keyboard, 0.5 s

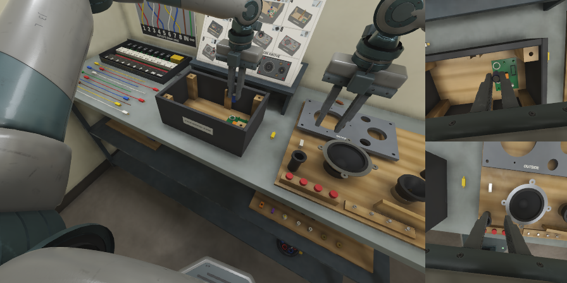R 303 349 353, 0 100 0, 87 0 -50, 36. L 75 400 547, 0 100 0, 87 0 -50, 16. Base. Camera 1329, 0 77 64, 100 0 0

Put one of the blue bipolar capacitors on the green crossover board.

L> f60 x16
